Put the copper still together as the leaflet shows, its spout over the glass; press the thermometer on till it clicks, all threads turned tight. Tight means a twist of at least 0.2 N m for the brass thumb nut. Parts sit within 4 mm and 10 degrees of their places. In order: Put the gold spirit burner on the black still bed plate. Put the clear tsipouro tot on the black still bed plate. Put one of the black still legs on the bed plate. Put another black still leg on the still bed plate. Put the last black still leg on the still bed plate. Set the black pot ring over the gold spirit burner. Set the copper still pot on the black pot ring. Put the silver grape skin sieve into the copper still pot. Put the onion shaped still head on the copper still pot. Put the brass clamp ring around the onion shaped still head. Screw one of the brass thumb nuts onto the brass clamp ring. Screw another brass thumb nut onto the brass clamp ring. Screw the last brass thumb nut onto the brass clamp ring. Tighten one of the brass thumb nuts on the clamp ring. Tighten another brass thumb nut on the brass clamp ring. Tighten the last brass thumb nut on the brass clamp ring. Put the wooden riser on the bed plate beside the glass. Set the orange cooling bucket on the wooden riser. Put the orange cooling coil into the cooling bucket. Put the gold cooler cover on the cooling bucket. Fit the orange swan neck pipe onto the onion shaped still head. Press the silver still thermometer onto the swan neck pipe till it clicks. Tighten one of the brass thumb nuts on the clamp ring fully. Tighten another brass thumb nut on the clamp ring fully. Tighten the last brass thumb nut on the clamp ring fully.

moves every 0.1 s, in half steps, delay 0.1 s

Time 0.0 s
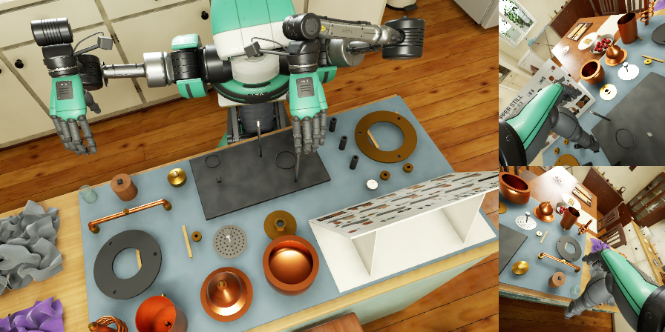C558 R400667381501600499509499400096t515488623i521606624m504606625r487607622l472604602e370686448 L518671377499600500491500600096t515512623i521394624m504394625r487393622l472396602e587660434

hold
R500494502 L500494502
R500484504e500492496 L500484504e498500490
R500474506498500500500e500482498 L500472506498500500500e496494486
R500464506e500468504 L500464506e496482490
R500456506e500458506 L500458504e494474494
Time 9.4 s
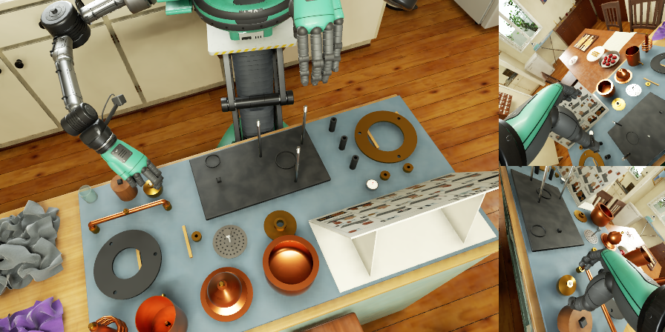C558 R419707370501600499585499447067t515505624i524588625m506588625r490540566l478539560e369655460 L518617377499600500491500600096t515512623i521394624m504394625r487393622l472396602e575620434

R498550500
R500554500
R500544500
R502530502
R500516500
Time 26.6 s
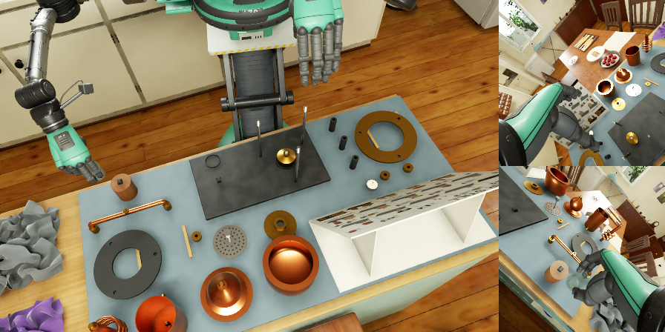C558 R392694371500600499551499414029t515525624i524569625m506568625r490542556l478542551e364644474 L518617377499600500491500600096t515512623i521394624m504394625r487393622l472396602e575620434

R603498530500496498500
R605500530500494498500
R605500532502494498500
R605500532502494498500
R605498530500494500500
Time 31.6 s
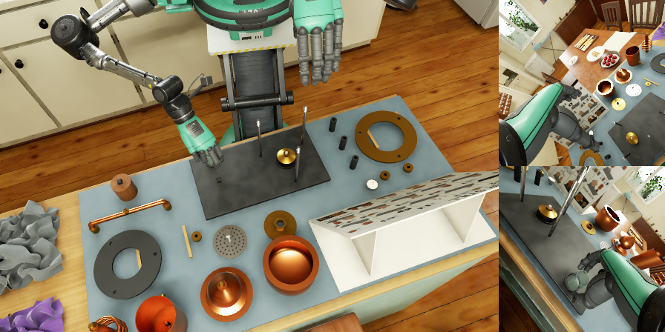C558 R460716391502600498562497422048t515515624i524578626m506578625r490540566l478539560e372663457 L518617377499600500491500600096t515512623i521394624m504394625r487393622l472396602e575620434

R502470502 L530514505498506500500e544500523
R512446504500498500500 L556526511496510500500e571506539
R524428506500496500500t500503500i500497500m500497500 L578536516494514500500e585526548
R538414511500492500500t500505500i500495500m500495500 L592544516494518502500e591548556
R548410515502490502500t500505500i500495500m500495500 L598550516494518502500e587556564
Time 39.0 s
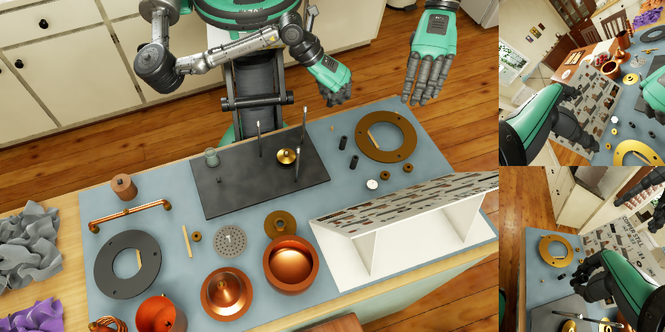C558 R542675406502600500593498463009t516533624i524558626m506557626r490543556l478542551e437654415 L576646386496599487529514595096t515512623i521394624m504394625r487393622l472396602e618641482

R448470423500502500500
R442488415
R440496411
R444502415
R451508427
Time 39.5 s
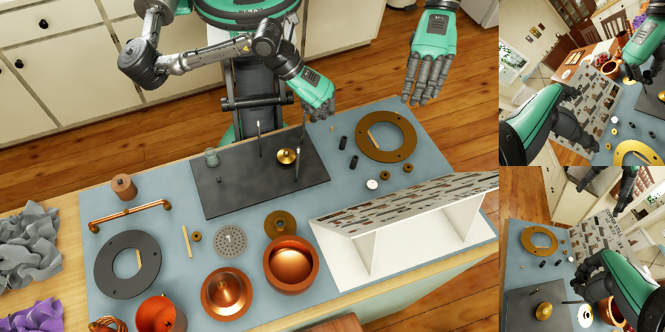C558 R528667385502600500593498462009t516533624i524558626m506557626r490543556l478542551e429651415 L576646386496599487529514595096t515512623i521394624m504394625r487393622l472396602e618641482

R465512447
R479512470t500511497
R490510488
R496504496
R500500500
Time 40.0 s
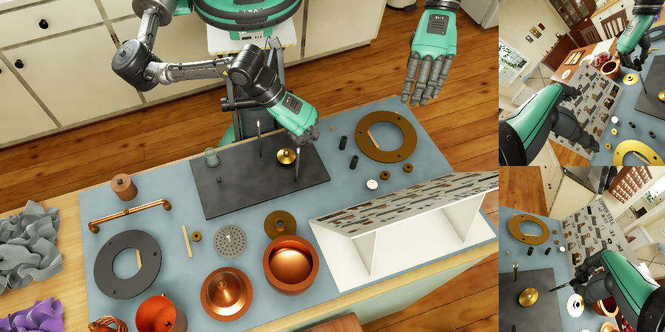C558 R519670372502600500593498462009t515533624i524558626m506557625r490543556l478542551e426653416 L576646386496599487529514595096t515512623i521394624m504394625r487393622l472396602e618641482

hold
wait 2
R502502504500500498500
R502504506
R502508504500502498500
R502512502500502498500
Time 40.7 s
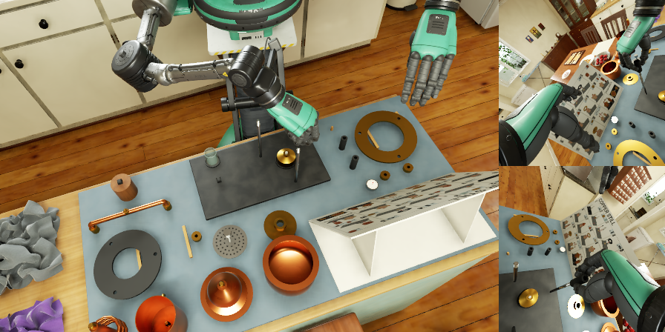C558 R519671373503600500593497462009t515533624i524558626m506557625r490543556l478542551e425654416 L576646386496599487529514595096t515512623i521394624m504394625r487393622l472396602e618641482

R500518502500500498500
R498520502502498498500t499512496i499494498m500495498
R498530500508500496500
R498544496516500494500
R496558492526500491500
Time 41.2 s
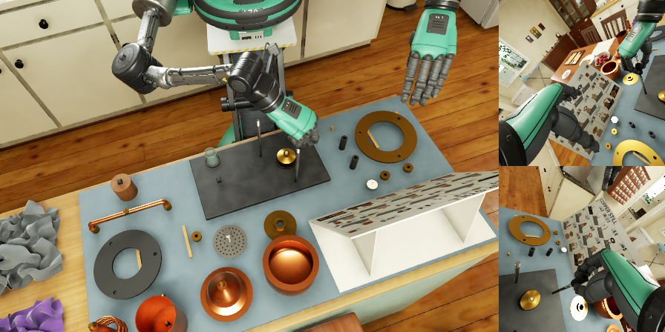C558 R520675373506600502592496462009t515533624i524558626m506557625r490543556l478542551e424657417 L576645387496599487529514595096t515512623i521394624m504394625r487393622l472396602e618641482

R496562490532500487500e504532506
R498560496534498487500t504510497
R498554498534498487500
R498552498532498487500
R498556498528500489500
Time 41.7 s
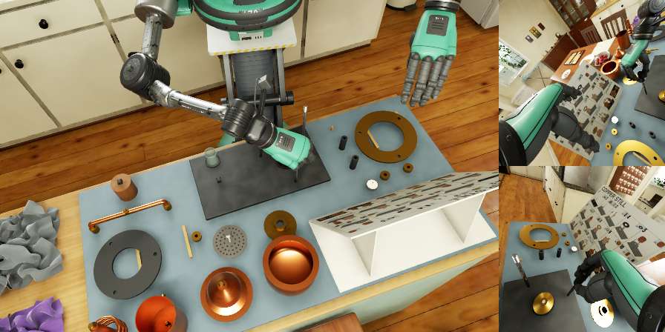C558 R519690372516594530592496461009t512533623i524558626m506558626r490543556l478542551e427666419 L576646386496599487529514595096t515512623i521394624m504394625r487393622l472396602e618641482

R500560500518500492500
R500564502508500496500t505510497i498493497m500493497
R500564504
R502562504
R502552504
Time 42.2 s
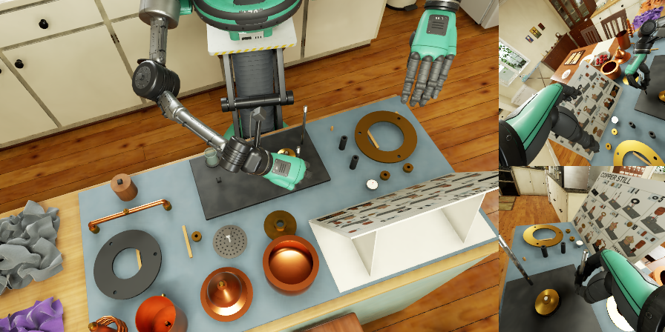C558 R519707372522587543592496461010t513533623i524558626m506558626r490543556l478542551e430673421 L576646386496599487529514595096t515512623i521394624m504394625r487393622l472396602e618641482

R500538504
R500524504
R502514504
R502506504
hold
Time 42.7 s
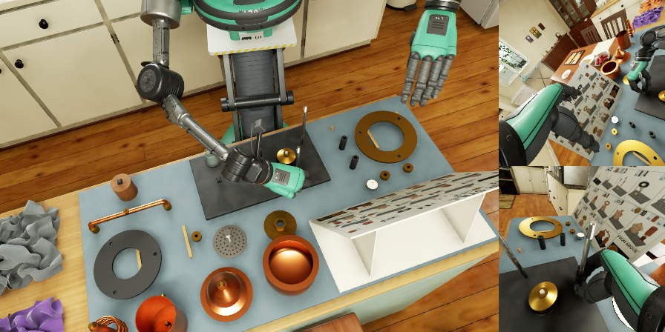C558 R519716372522588543592496461010t514533623i524558625m506558626r490543556l478542551e432677423 L576646386496599487529514595096t515512623i521394624m504394625r487393622l472396602e618641482

hold
R500504504
R500508504
R502512504
R502514504
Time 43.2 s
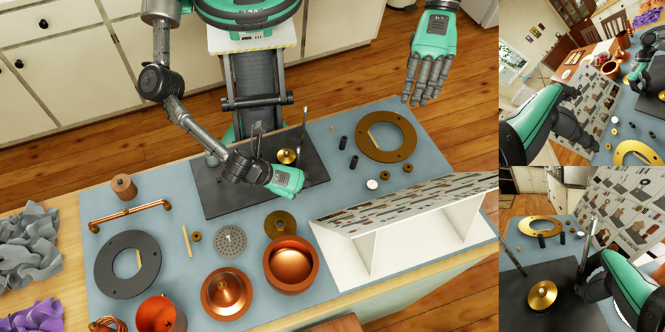C558 R519717372522588543592496461010t514533623i524558625m506558626r490543556l478542551e432677423 L576646386496599487529514595096t515512623i521394624m504394625r487393622l472396602e618641482

R500514504
R500510504
R502506504
hold
Rt504512497m500494498
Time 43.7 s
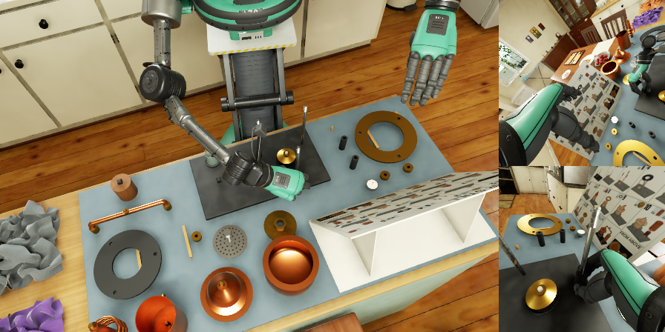C558 R519720372522588543592496461010t514532624i524558625m506557625r490543556l478542551e433678423 L576646386496599487529514595096t515512623i521394624m504394625r487393622l472396602e618641482

hold
Rt503509498i499494498m500496498
Rt501503499i500498499m500499499
Rt500499500i500501500m500501500
Rt500499500i500502500m500501500
Rt500498500i500502500m500502500
Rt500498500i500503500m500503501
Rt500494500i500507500m500509501r500499501l500499501
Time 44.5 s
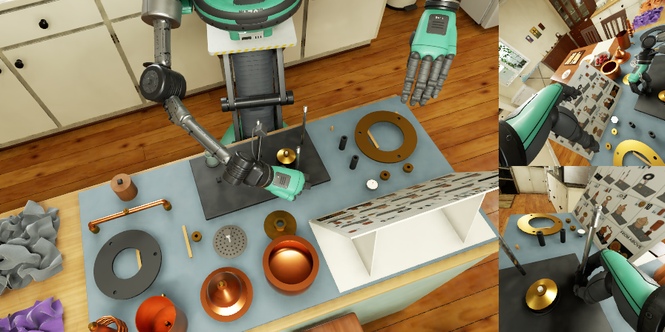C558 R520720372522588543592496461014t514530624i524560625m506558625r490543556l478542551e433678423 L576646386496599487529514595096t515512623i521394624m504394625r487393622l472396602e618641482

Rt500493500i500509500m500514501r500499502l500500503
Rt501495500m500515500r500498506l500499504
Rt501499500m501512500r500499504l501497504
Ri499501500r500497504l501498504
Rm501503501r500498503l501499504
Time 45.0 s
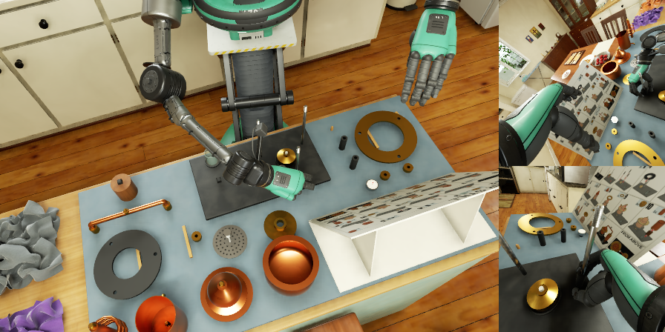C558 R520720372522588543592496461032t515523624i524569625m506573624r490541561l478540555e433678423 L576646386496599487529514595096t515512623i521394624m504394625r487393622l472396602e618641482

Rm500501501r500499503
Rm500499501
Rm500498501r500500502l500500501
Rm500497501r500501502
Rm500497500 Lr500502500
Rm500496500 Li501500500m501500500r500520501l501508504
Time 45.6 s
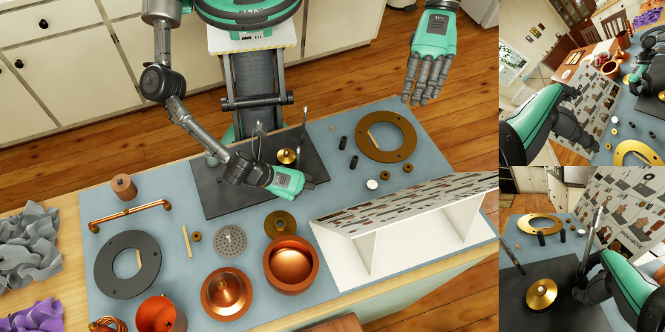C558 R520720372522588543592496461032t515524624i523570625m507573626r490540565l478539559e433678423 L576646386496599487529514595096t515512623i521394624m504394625r487393622l472396602e618641482

Rm500496500 Li502500500r501552487l503537506
Rm500496500 Li502500500m502500500r502562457l507561486
Rm499496499 Lr502542447l506554460
Rm499496499 Lr502514461l505527455
Rm499496499 Lr501502487l501504473
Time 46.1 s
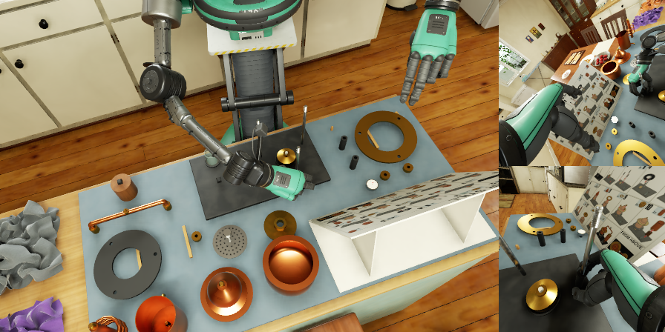C558 R520720372522588543592496461031t515524624i523570625m507571626r490540566l478539560e433678423 L576646386496599487529514595096t515512623i523394624m506394625r489460576l479461579e618641482

Lr500500498l500500491
R498500500m500496499 Lt500498501i501506501m500503500r500500497l500499495
R494494492 L496508502t500492501i501511501m500508500
R490488484 L492520506502502500500t500489501i500514501m500512500
R489478474m500501500 L486540510502504498500t500487501i500512500m500512500
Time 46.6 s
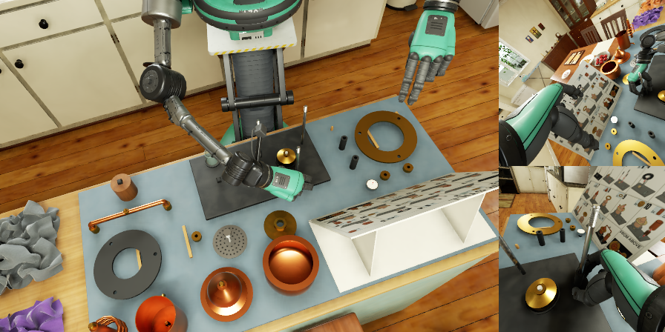C558 R519720371522588543592496461029t515524624i523570625m506567625r490540566l479539560e433678423 L575647387496599487529514595091t515507624i524403625m506399625r490460567l479461560e618641482

R485472466m500502500 L480556514502508498500t500488500i500511500m500512500
R487474472 L478566516504508498500t500488500i500511500m500512500
R490480480m500502500 L476572518506508498500t500488500i500512500m500512500
R494490490 L474574517506510498500t500488500i500512500m500512500
L472574517504510498500t500489500i500505500m500511500
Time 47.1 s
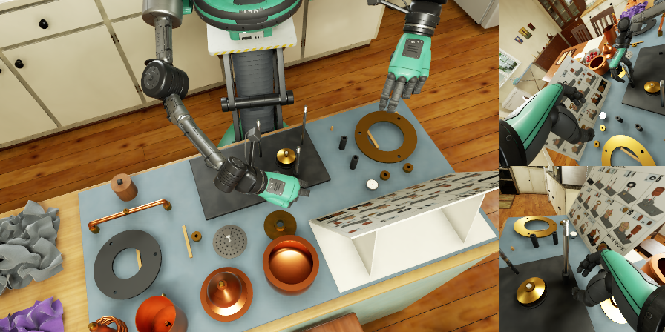C558 R516714364522588543592496461030t515524624i523570625m506569625r490540566l479539560e436673421 L570664391497600491536509593053t515488625i524422626m506419625r490460566l479461560e619643488

L474574517504508498500t500492500i500504500m500505500
L474574517504508498500t500498500m500504500
L474574517504510498500t500501500m500501500
L474574517506510498500t500492498i499506499m500506499r500500498l500500499
L474574517506510498500t500498500i500500499m500501500r500500499l500501500
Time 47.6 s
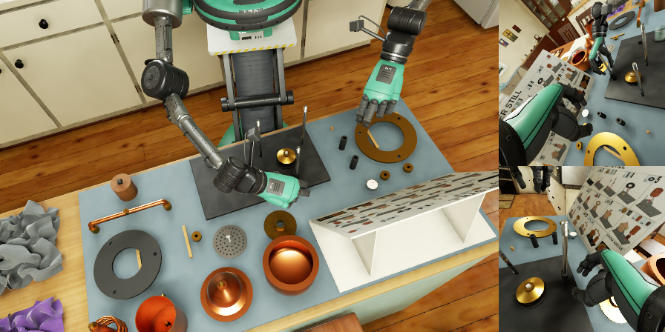C558 R516714364522588543592496461030t515524624i523570625m506570625r490540566l479539560e436672421 L562685396499600495545505589038t515481625i524428626m506427625r490460566l479461560e619644491

R500500500 L474574517504510498500i500499500
L476570518504508498500r500500501
L478560516504506500500m500499500
L482544512502506500500
L490528508
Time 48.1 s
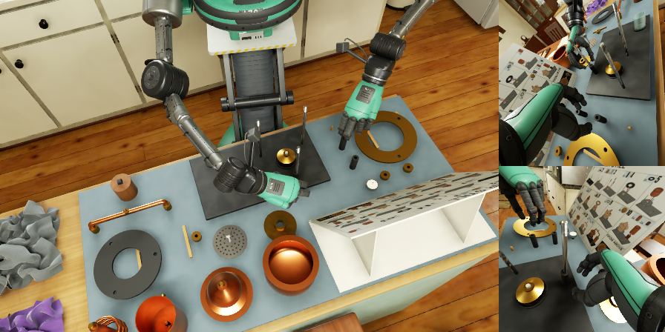C558 R516714364522588543592496461030t515524624i523570625m506570625r490540566l479539560e436672421 L556703401499600500552500586035t515478625i524428625m506428625r490460566l478461560e619648489

L496512504
hold
hold
R500500500
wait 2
L500498498
hold
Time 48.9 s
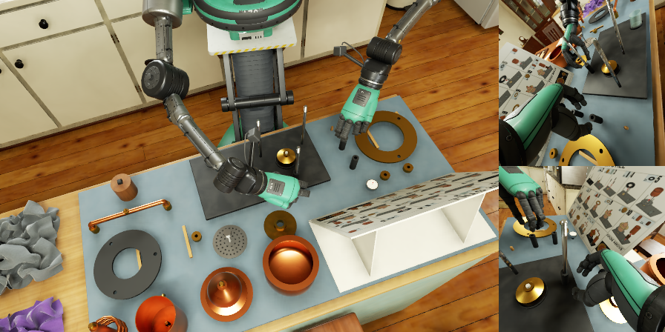C558 R516714364522588543592496461030t515524624i523570625m506570625r490540566l479539560e436672421 L555706401500600500552500585036t515478625i524428625m506428625r490460566l478461560e619649489

hold
hold
L500510502
L500522502502502500500
L502536502
L502548500
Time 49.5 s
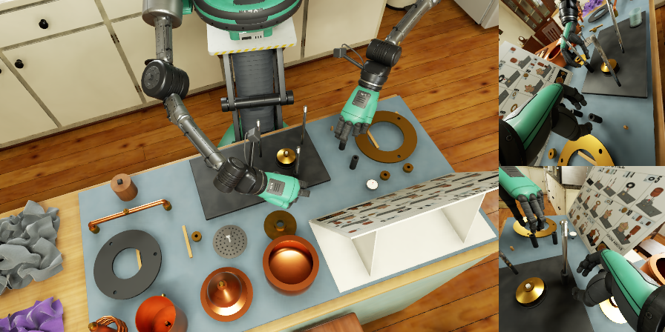C558 R516714364522588543592496461030t515524624i523570625m506570625r490540566l479539560e436672421 L555708401500600500553500585036t515478625i524428625m506428625r490460566l478461560e619649488

L500548500500500498500e498504490
L500540500e498502490
L500526500e498508496
L500516502e500506500
hold
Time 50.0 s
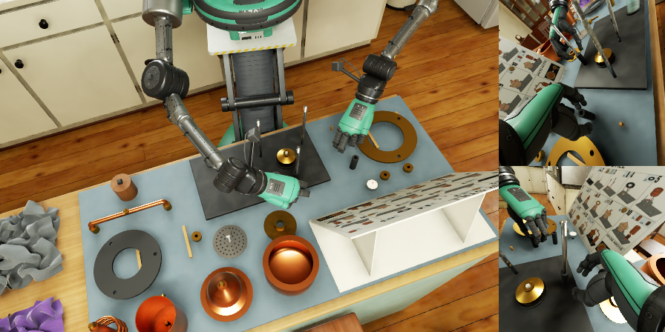C558 R516714364522588543592496461030t515524624i523570625m506570625r490540566l479539560e436672421 L555719401500600501553499585036t515478625i524428625m506428625r490460566l478461560e618652487

hold
hold
L500500500
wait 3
L498500502
hold
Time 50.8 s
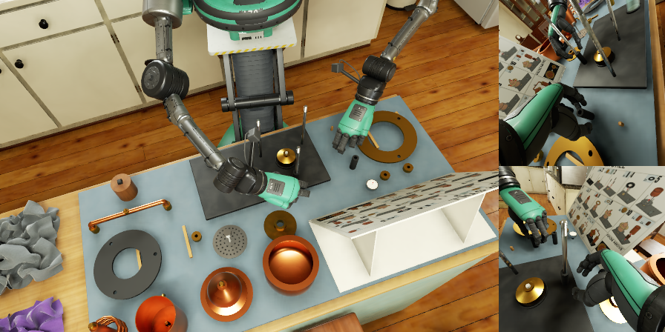C558 R516714364522588543592496461030t515524624i523570625m506570625r490540566l479539560e436672420 L555720401500600501553499585036t515478625i524428625m506428625r490460566l478461560e618652487

hold
L500500500
hold
Lt500494500i500505500m500505500
hold
Li500505500m500505500
Lt500495500i500505500m500505500
Lt500496500i500505500m500505500
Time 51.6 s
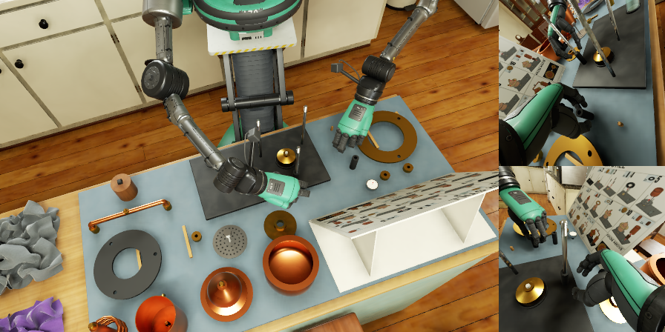C558 R516714364522588543592496461030t515524624i523570625m506570625r490540566l479539560e436672420 L555720401500600501553499585025t515473625i524433625m506433625r490460566l478461560e618652487

Lt500496500i500505500m500505500
Lt500496500i500505500m500505500
Lt500495500i500505500m500505500
Lt500495500i500506500m500505500
Lt500498499i500501499m500501499
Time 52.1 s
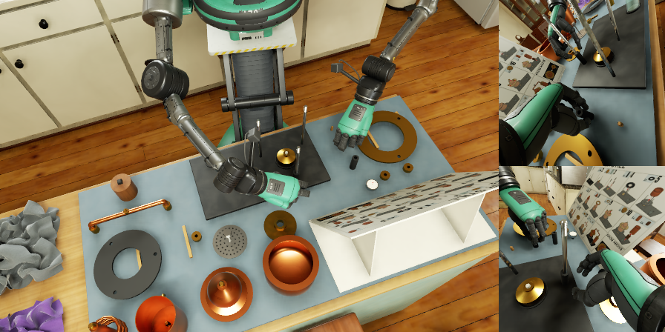C558 R516714364522588543592496461030t515524624i523570625m506570625r490540566l479539560e436672420 L555720401500600501553499585013t515468625i524440626m506440626r490460566l478461560e618652487

Lt500493497i499503498m500502498r500500499l501499499
Lt501488496i499504498m500504498r500500497l501500497
Lt501486496i499506498m500506498
Lr500500497l501500497
Lt501488496i499507498m500506497r500500497l501499497
